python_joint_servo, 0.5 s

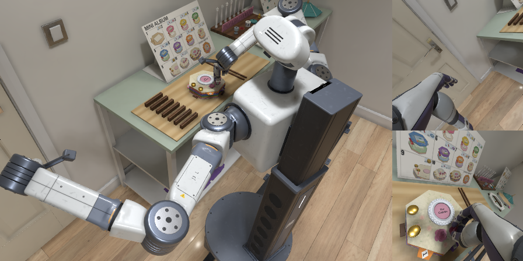R joints 114 29 -122 122 66 -84 129, 493 -134 77, 2 0 -100, 83 -55 2, 3, tips 15 35 125, 24 58 125, 6 49 118, -10 40 66, -21 39 60. L joints 85 124 -68 86 114 -78 -36, 226 704 223, 0 0 -100, -100 0 0, 96, tips 15 12 123, 21 -106 124, 4 -106 125, -13 -107 122, -28 -104 102. Torso joints 575. Base. Camera -375 632 925, 56 -41 -72, -58 -81 1
right.servo_j([1.995, 0.501, -2.124, 2.129, 1.157, -1.467, 2.244])
right.gripper.move(0.003)
right.move_thumb(0.015, 0.035, 0.125)
right.move_index(0.024, 0.058, 0.125)
right.move_middle(0.006, 0.049, 0.118)
right.move_ring(-0.010, 0.040, 0.066)
right.move_little(-0.021, 0.039, 0.060)
left.servo_j([1.482, 2.168, -1.186, 1.499, 1.984, -1.362, -0.634])
left.gripper.move(0.096)
left.move_thumb(0.015, 0.012, 0.123)
left.move_index(0.021, -0.106, 0.124)
left.move_middle(0.004, -0.106, 0.125)
left.move_ring(-0.013, -0.107, 0.122)
left.move_little(-0.028, -0.104, 0.102)
torso.move(0.575)
base.move(0.000, 0.000, 0.000)

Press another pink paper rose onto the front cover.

right.servo_j([1.980, 0.505, -2.133, 2.122, 1.154, -1.455, 2.238])
right.gripper.move(0.016)
right.move_thumb(0.015, 0.036, 0.125)
right.move_middle(0.008, 0.078, 0.132)
right.move_ring(-0.010, 0.040, 0.065)
left.servo_j([1.476, 2.163, -1.177, 1.500, 1.980, -1.364, -0.625])
torso.move(0.573)
